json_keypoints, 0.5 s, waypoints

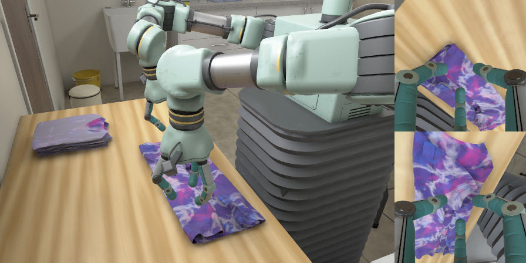R 424 -101 111, -23 0 -97, -95 22 23, 44, tips 0 -31 145, 25 15 145, -25 15 145. L 483 183 112, 0 1 -100, 99 -13 0, 45, tips 0 30 146, 26 -15 145, -26 -15 145. Base. Camera 637 631 509, -32 -81 -49, -93 36 0
{"right": {"points": [452.0, -100.5, 227.5, 454.1, -108.0, 103.6, 393.8, -93.8, 118.0], "thumb": [0.0, -30.7, 145.3], "index": [25.2, 14.9, 145.2], "middle": [-25.4, 15.0, 145.2]}, "left": {"points": [482.3, 182.6, 232.4, 514.8, 179.1, 112.5, 450.8, 187.5, 112.3], "thumb": [0.0, 30.5, 145.8], "index": [26.0, -15.0, 145.3], "middle": [-26.3, -15.1, 145.4]}, "base": [0.0, 0.0, 0.000]}

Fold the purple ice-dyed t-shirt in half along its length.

{"right": {"points": [350.4, 81.5, 244.5, 370.1, 60.0, 123.5, 320.6, 104.1, 125.8], "thumb": [0.0, -31.4, 146.9], "index": [27.1, 15.4, 146.5], "middle": [-27.1, 15.6, 146.5]}, "left": {"points": [488.3, 184.3, 205.5, 522.6, 183.4, 85.7, 455.5, 185.5, 85.3], "thumb": [0.0, 31.5, 147.2], "index": [27.2, -15.9, 147.0], "middle": [-27.9, -15.7, 147.1]}, "base": [0.0, 0.1, 0.000]}
